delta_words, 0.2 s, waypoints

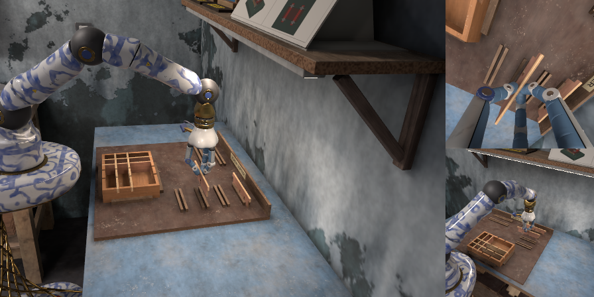R -35 563 1052, -2 100 -2, 96 3 28, 1, tips 0 -11 146, 6 5 145, -4 5 145. Base. Camera 666, 2 42 91, 100 -6 0

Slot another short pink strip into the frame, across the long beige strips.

R left 35 up 24 away 10 ccw 8 tipleft 1 open 27t500526483i473482476m527482474 B500500500
